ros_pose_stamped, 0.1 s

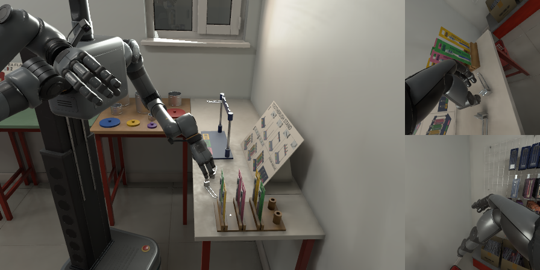R 393 -376 577, 75 11 -65, 45 -81 39, 96, tips 17 -13 122, 29 106 123, 6 107 125, -18 107 121. L 482 83 80, 22 23 -95, -67 74 3, 32, tips 17 -23 123, 26 -71 125, 6 -70 124, -13 -40 67. Base. Camera 723 -864 772, -23 85 -47, 96 28 3
right_pose: {position: {x: 0.3929, y: -0.3759, z: 0.5771}, orientation: {x: 0.858, y: 0.301, z: 0.408, w: 0.082}}
right_gripper: {position: 0.0960}
right_thumb: {thumb_x: 0.0168, thumb_y: -0.0127, thumb_z: 0.1219}
right_index: {index_x: 0.0291, index_y: 0.1060, index_z: 0.1235}
right_middle: {middle_x: 0.0056, middle_y: 0.1070, middle_z: 0.1246}
right_ring: {ring_x: -0.0180, ring_y: 0.1068, ring_z: 0.1211}
left_pose: {position: {x: 0.4819, y: 0.0826, z: 0.0800}, orientation: {x: -0.353, y: 0.922, z: 0.069, w: 0.143}}
left_gripper: {position: 0.0315}
left_thumb: {thumb_x: 0.0166, thumb_y: -0.0227, thumb_z: 0.1232}
left_index: {index_x: 0.0257, index_y: -0.0709, index_z: 0.1246}
left_middle: {middle_x: 0.0056, middle_y: -0.0705, middle_z: 0.1245}
left_ring: {ring_x: -0.0131, ring_y: -0.0403, ring_z: 0.0667}
base: {forward: 0.0000, left: 0.0000, turn_left: 0.000}

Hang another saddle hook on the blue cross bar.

right_pose: {position: {x: 0.3928, y: -0.3752, z: 0.5773}, orientation: {x: 0.858, y: 0.301, z: 0.408, w: 0.082}}
left_pose: {position: {x: 0.4818, y: 0.0824, z: 0.0791}, orientation: {x: -0.353, y: 0.922, z: 0.067, w: 0.144}}
left_thumb: {thumb_x: 0.0167, thumb_y: -0.0228, thumb_z: 0.1232}
left_index: {index_x: 0.0257, index_y: -0.0703, index_z: 0.1244}
left_middle: {middle_x: 0.0056, middle_y: -0.0705, middle_z: 0.1244}
left_ring: {ring_x: -0.0132, ring_y: -0.0402, ring_z: 0.0659}
